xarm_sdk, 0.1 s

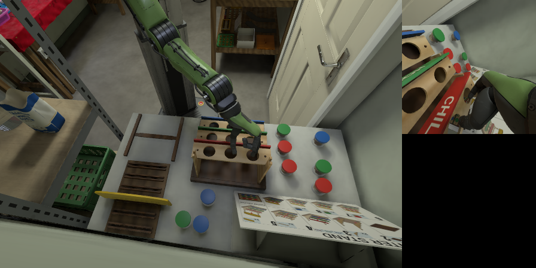R 714 -71 163, 43 -38 -82, 64 77 -2, 27, tips 15 17 124, 15 76 125, 6 43 74, -10 40 65. Base. Camera 901 -305 741, -47 22 -85, 51 86 -6
arm.set_servo_cartesian([713.9, -71.4, 163.2, -178.5, 35.2, 141.3])
arm.set_gripper_position(239)
arm.move_thumb(15.2, 17.5, 124.5)
arm.move_index(14.8, 75.9, 125.2)
arm.move_middle(5.8, 43.1, 73.8)
arm.move_ring(-10.0, 39.9, 65.5)
base.move(0.0, 0.0, 0.0)

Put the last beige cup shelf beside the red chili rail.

arm.set_servo_cartesian([723.1, -57.6, 169.0, -178.8, 28.2, 137.3])
arm.set_gripper_position(238)
arm.move_thumb(15.3, 17.5, 124.5)
arm.move_index(14.7, 76.2, 125.1)
arm.move_middle(5.7, 43.2, 74.0)
arm.move_ring(-10.0, 39.9, 66.4)
